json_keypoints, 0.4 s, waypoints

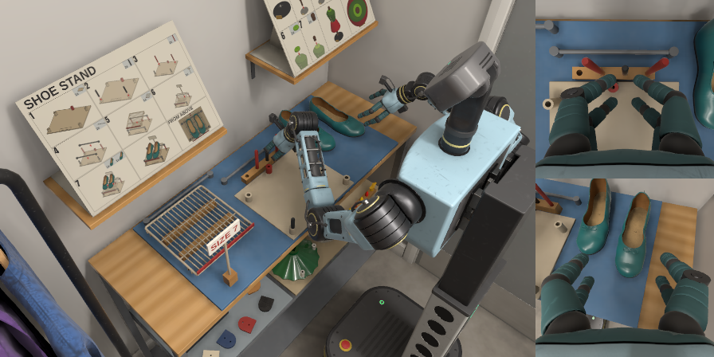R 452 -321 143, 68 18 -71, 26 -97 0, 93, tips 19 -55 131, 19 54 131, -19 54 131, -19 -54 131. L 585 17 110, 51 0 -86, 0 -100 0, 22, tips 18 19 131, 19 -19 131, -19 -18 131, -19 18 131. Base. Camera -184 836 1253, 46 -47 -75, -73 -68 -2
{"right": {"points": [370.4, -343.1, 227.7, 437.8, -266.4, 143.0, 467.0, -375.6, 142.8], "thumb": [18.6, -54.8, 131.0], "index": [18.6, 54.4, 131.2], "middle": [-18.6, 54.4, 131.2], "ring": [-18.6, -54.4, 131.2]}, "left": {"points": [524.2, 16.8, 213.0, 585.1, -3.8, 109.6, 585.2, 37.8, 109.7], "thumb": [18.4, 19.0, 131.2], "index": [18.6, -18.9, 131.3], "middle": [-18.6, -18.2, 131.2], "ring": [-18.6, 18.1, 131.2]}, "base": [0.0, 0.0, 0.000]}

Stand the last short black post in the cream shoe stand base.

{"right": {"points": [370.3, -343.1, 227.8, 437.6, -266.3, 143.1, 466.9, -375.6, 142.9], "thumb": [18.6, -55.1, 131.5], "index": [18.6, 54.8, 131.1], "middle": [-18.6, 54.8, 131.1], "ring": [-18.6, -54.8, 131.1]}, "left": {"points": [549.7, 17.9, 172.2, 609.8, -3.4, 68.4, 609.6, 38.6, 68.2], "thumb": [18.3, 19.5, 131.2], "index": [18.6, -19.3, 131.2], "middle": [-18.6, -18.4, 131.3], "ring": [-18.6, 17.8, 131.2]}}
